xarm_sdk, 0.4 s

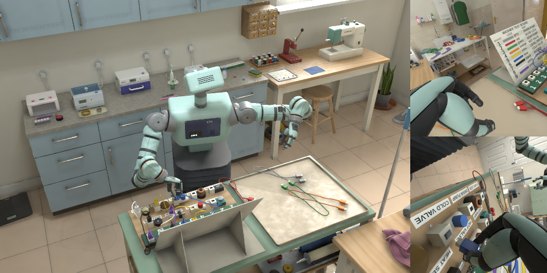R 503 -180 82, 43 12 -89, -26 97 1, 6, tips 15 26 105, 13 50 105, 6 38 53. L 425 331 244, 0 -50 -87, -100 0 0, 16, tips 12 -20 105, 13 -59 105, 5 -37 62. Base. Camera 1901 -253 1320, -83 12 -55, 16 99 -2
right.set_servo_cartesian([503.4, -180.3, 81.8, 179.3, 26.8, -165.4])
right.set_gripper_position(58)
right.move_thumb(15.5, 25.9, 104.5)
right.move_index(13.2, 50.3, 105.2)
right.move_middle(5.6, 37.6, 52.9)
left.set_servo_cartesian([425.3, 331.3, 244.5, -179.9, -30.1, -90.1])
left.set_gripper_position(167)
left.move_thumb(12.4, -19.7, 104.7)
left.move_index(12.8, -59.4, 105.2)
left.move_middle(5.3, -36.8, 62.4)
base.move(0.0, 0.0, 0.0)

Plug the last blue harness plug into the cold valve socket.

right.set_servo_cartesian([503.4, -180.6, 80.0, 179.6, 26.6, -165.5])
right.set_gripper_position(0)
right.move_thumb(13.4, 34.9, 101.5)
right.move_index(14.2, 41.3, 102.2)
right.move_middle(5.5, 37.8, 53.1)
left.set_servo_cartesian([425.4, 331.2, 244.4, -179.8, -30.1, -90.1])
left.move_index(12.2, -59.7, 105.1)
left.move_middle(5.3, -36.1, 62.0)
